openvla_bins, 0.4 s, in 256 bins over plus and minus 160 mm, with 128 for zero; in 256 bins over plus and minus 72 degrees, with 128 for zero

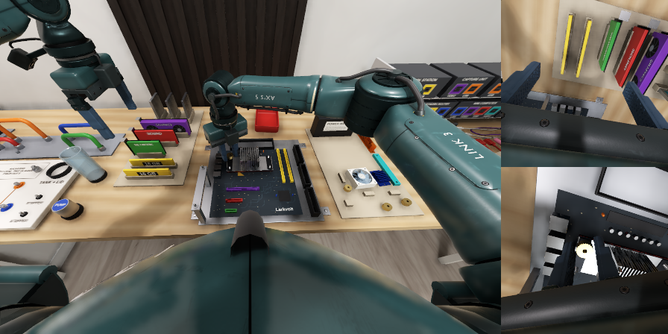R -66 -39 530, 0 64 77, 85 -40 33, 26. L -318 -120 407, 0 64 76, -3 -76 64, 110. Base. Head 0 50. Camera 426, 0 -64 -77

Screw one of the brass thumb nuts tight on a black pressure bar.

128 128 128 128 75 65 60 128 128 128 128 128 128 255 128 128 128 128 128
